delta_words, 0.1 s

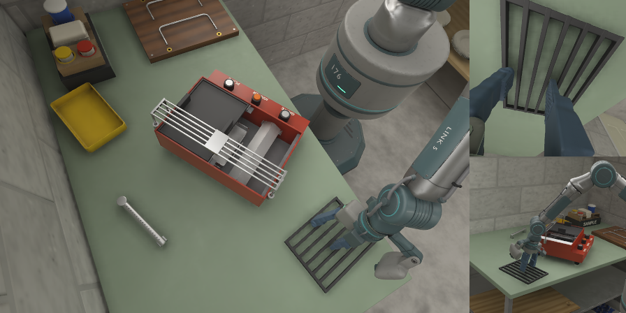R 312 692 59, -15 97 -17, 62 -4 -79, 58. Base. Camera 714, 7 92 39, 100 -7 0

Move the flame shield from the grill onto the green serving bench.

R right 3 up 29 away 9 tipaway 0
